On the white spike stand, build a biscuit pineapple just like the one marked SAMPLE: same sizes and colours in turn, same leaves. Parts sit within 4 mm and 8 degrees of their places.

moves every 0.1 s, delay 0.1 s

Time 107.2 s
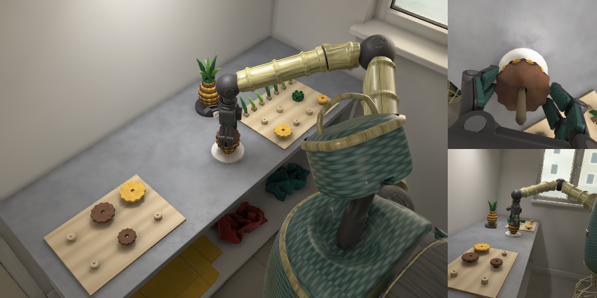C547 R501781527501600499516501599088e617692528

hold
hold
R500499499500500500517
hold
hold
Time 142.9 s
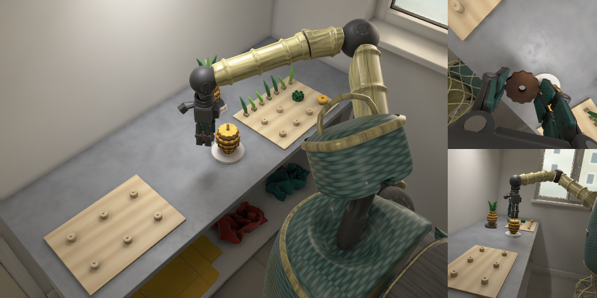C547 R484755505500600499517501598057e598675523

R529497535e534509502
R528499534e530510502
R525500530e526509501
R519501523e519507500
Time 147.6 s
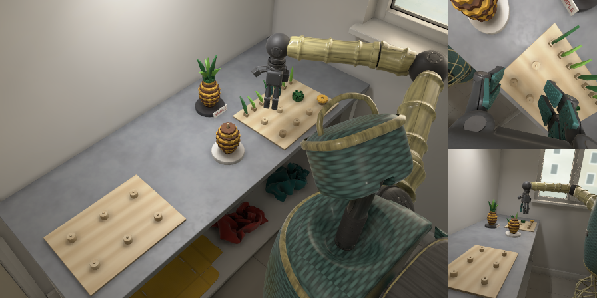C547 R546761557499600498522502597072e659700517

R542504529501502499500e523516490
R542504529e522516490
R542503529e519516491
R542503528501501500500
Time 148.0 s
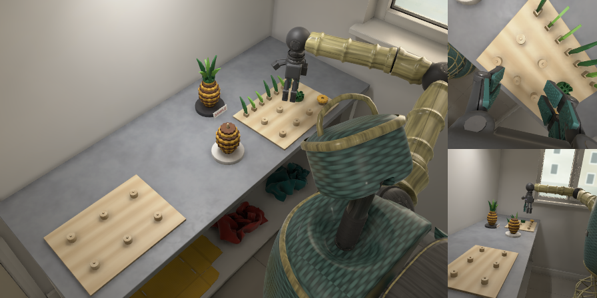C547 R565763570499600499524501597072e670708512

R542503528501502499500
R541504528
R539508528501501499500
R537514526
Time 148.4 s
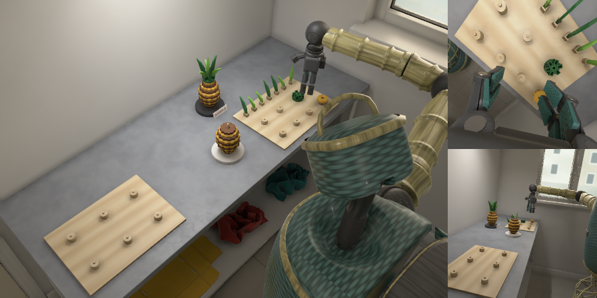C547 R583765582499600499526501597072e677714508

R534519523501501500500
R528524519
R522527515501501499500
R514522509
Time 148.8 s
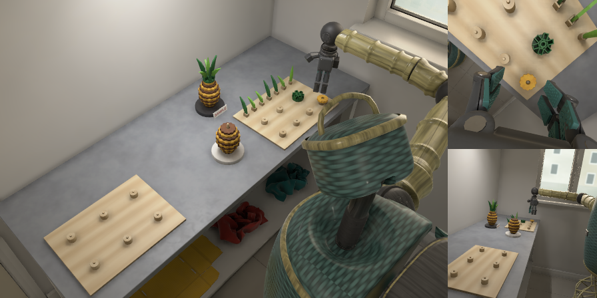C547 R599773593499600499527501596072e681718506

R506514504
R501506500
hold
R496497496500501500500
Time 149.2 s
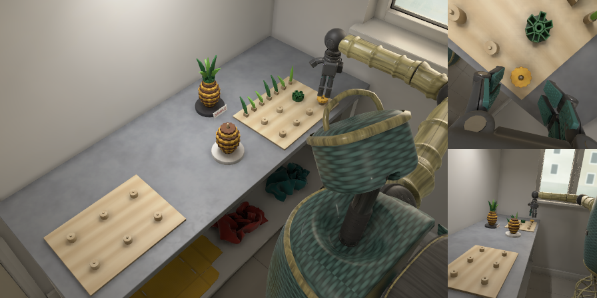C547 R604781597500600499528501596072e682720505

hold
hold
hold
R498499498
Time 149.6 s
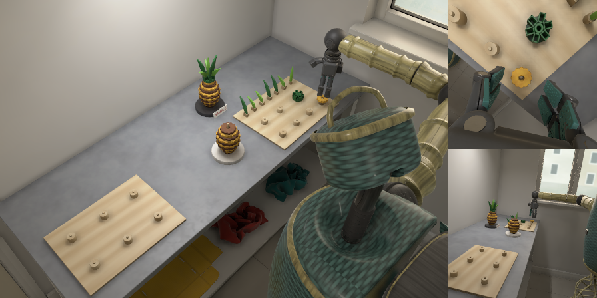C547 R603781596499600499529501596072e682720505

R498499498
R498500498
hold
hold
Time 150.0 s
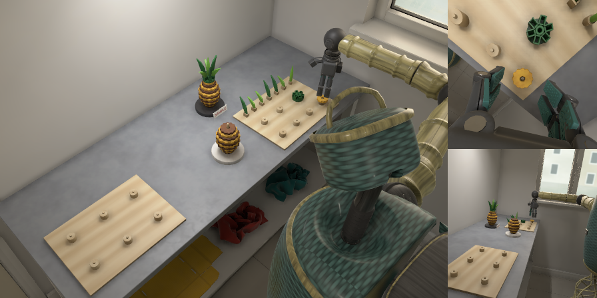C547 R603780596500600499529501596072e682719505

R500501500
hold
R501504500500500500490
R501510499
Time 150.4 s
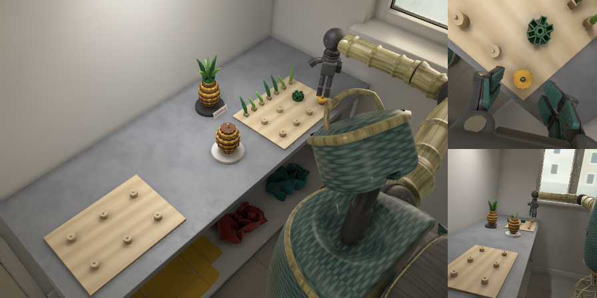C547 R602780595500600499529501596072e682719505

R501517499500499500500
R501522500
R501522500
R500518500
